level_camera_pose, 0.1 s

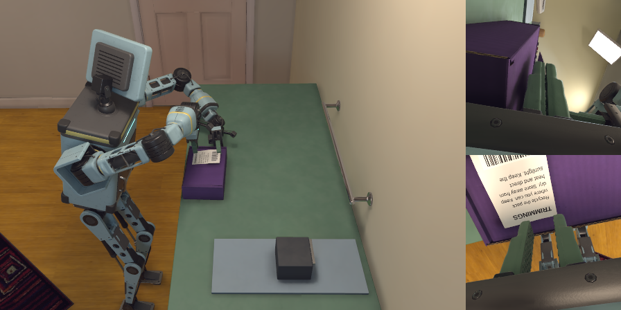R -180 1276 1587, 6 100 0, -5 0 -100, 24. L -76 1335 1637, 10 5 -99, -8 -100 -6, 0. Base. Camera 1435, -1 64 77, 100 1 0
R455819647506600500495500400024 L481834659510505401492400494000 B500500500

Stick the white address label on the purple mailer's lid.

R455826653506600500495500400024 L481834659510506401493400494000
